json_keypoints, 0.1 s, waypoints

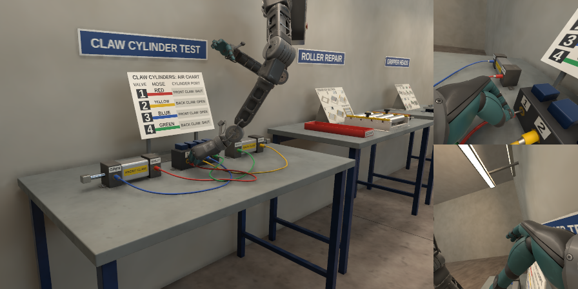R 300 118 520, -34 85 -41, 60 53 60, 96, tips 15 -12 123, 21 106 124, 4 106 125, -13 107 122. L 330 552 48, 55 -41 -72, -60 -80 0, 0, tips 22 -39 123, 17 -52 124, 6 -45 63, -10 -44 56. Base. Camera -113 1824 413, 25 -94 -21, -97 -26 1
{"right": {"points": [340.4, 16.6, 569.3, 265.2, 87.3, 484.9, 334.5, 149.0, 554.5], "thumb": [15.0, -12.1, 123.1], "index": [21.1, 105.7, 124.2], "middle": [4.0, 106.4, 125.3], "ring": [-12.5, 106.7, 121.6]}, "left": {"points": [263.4, 601.7, 134.4, 323.9, 544.3, 47.5, 335.8, 560.3, 47.5], "thumb": [22.2, -39.0, 122.7], "index": [16.8, -51.9, 123.6], "middle": [6.3, -45.2, 62.5], "ring": [-9.9, -43.6, 55.6]}, "base": [0.0, 0.0, 0.000]}

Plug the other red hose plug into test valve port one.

{"right": {"points": [340.5, 16.2, 568.8, 265.2, 86.7, 484.4, 334.5, 148.5, 554.0], "thumb": [14.9, -12.0, 123.1], "index": [21.1, 105.6, 124.3], "middle": [3.9, 106.3, 125.3], "ring": [-12.6, 106.7, 121.6]}, "left": {"points": [266.4, 598.3, 132.4, 326.9, 540.9, 45.5, 338.8, 557.0, 45.5], "thumb": [20.2, -67.0, 108.7], "index": [22.8, -24.8, 108.6], "middle": [6.3, -45.2, 62.6], "ring": [-9.9, -43.7, 55.7]}}
